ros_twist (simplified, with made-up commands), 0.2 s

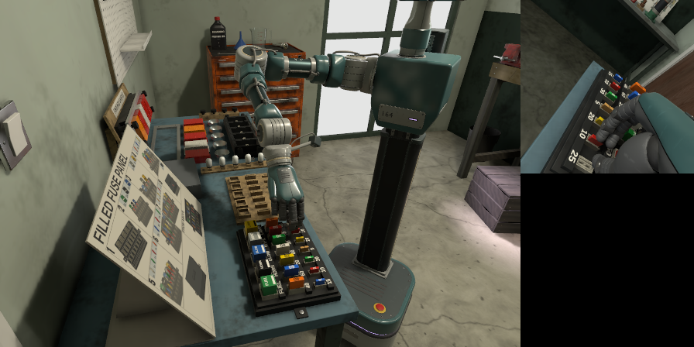R 572 -79 57, 6 7 -100, 65 75 9, 14, tips 15 32 124, 23 61 125, 6 61 126, -10 41 66, -21 39 59. Camera 1115 226 556, -70 -51 -51, -59 81 0

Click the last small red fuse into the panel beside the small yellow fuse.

twist: {linear: {x: 0.004, y: -0.002, z: -0.006}, angular: {x: -0.01, y: -0.02, z: 0.01}}
gripper: {position: 0.014}
thumb: {thumb_x: 0.000, thumb_y: 0.000, thumb_z: 0.000}
index: {index_x: 0.005, index_y: -0.001, index_z: 0.004}
middle: {middle_x: 0.000, middle_y: 0.000, middle_z: 0.000}
ring: {ring_x: 0.000, ring_y: 0.000, ring_z: 0.000}
little: {little_x: 0.000, little_y: 0.000, little_z: 0.000}
